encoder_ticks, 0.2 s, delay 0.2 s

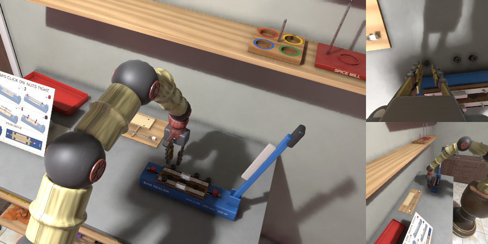R joints 1 38 29 74 0 39 0, 690 -6 61, 0 0 -100, -2 -100 0, 28. Torso joints 258. Base. Camera -121 -322 1081, 69 25 -68, 42 -90 9
2055,2478,2374,2893,2048,2490,2053,28,258,0,0,2048

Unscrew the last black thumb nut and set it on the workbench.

2061,2382,2376,2963,2052,2518,2455,32,258,0,0,2048
